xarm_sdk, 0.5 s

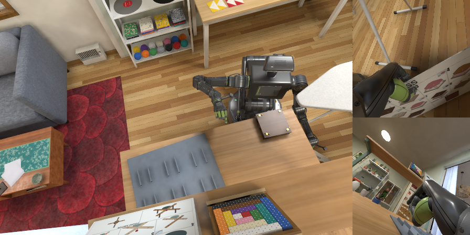R 476 -331 981, 90 25 -34, 34 8 94, 0, tips 21 44 80, 17 48 125, 6 44 74, -10 40 67, -22 38 60. L 394 446 236, 40 -7 -91, 78 -51 38, 0, tips 15 -35 123, 19 -48 124, 4 -49 124, -12 -48 122, -28 -49 109. Base. Camera 989 -413 2226, -39 -17 -91, -11 98 -14
right.set_servo_cartesian([476.2, -331.2, 981.0, 110.2, -0.8, 105.3])
right.set_gripper_position(0)
right.move_thumb(20.9, 44.1, 80.4)
right.move_index(17.2, 48.0, 124.5)
right.move_middle(6.0, 43.5, 74.3)
right.move_ring(-9.9, 39.9, 66.5)
right.move_little(-22.5, 38.4, 59.9)
left.set_servo_cartesian([394.1, 445.8, 235.7, 157.6, -8.6, 60.4])
left.set_gripper_position(0)
left.move_thumb(15.1, -34.9, 123.4)
left.move_index(19.1, -47.7, 124.1)
left.move_middle(3.7, -48.6, 123.7)
left.move_ring(-12.2, -47.8, 122.5)
left.move_little(-28.3, -49.3, 109.3)
base.move(0.0, 0.0, 0.0)

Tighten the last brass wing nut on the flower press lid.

right.set_servo_cartesian([476.3, -331.0, 981.1, 110.2, -0.8, 105.3])
right.move_thumb(21.3, 43.9, 79.9)
right.move_index(17.7, 47.0, 124.6)
right.move_middle(6.2, 43.9, 74.3)
right.move_ring(-9.9, 39.9, 66.4)
right.move_little(-22.4, 38.4, 59.8)
left.set_servo_cartesian([406.1, 438.6, 259.1, 157.8, -8.4, 58.9])
left.move_thumb(17.1, -54.2, 116.2)
left.move_index(19.4, -37.5, 119.3)
left.move_middle(4.0, -46.8, 122.5)
left.move_ring(-11.4, -44.0, 120.7)
left.move_little(-27.6, -48.4, 109.4)
